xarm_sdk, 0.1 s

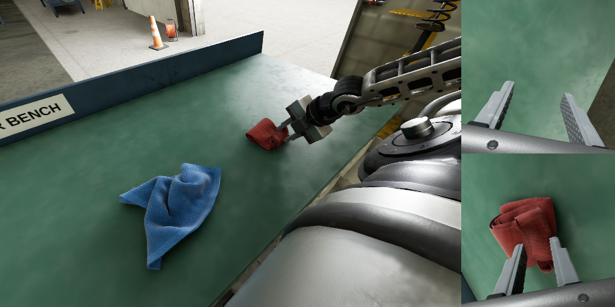R 323 -481 274, 57 -1 -82, -82 1 -57, 30. L 372 273 431, 0 0 -100, -100 -1 0, 59. Base. Head -43 46. Camera 99 -55 655, 51 -48 -72, -68 -73 0
right.set_servo_cartesian([322.8, -480.5, 274.3, -145.1, -0.1, -90.6])
right.set_gripper_position(230)
left.set_servo_cartesian([372.0, 272.6, 430.6, 179.9, 0.2, -89.2])
left.set_gripper_position(454)
base.move(0.0, 0.0, 0.0)
head.move(-43.0, 45.8)

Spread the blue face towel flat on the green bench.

right.set_servo_cartesian([316.9, -479.4, 292.1, -151.8, -0.1, -90.6])
right.set_gripper_position(253)
left.set_servo_cartesian([372.2, 272.7, 430.6, 179.9, 0.2, -89.2])
base.move(0.1, 0.0, 0.0)
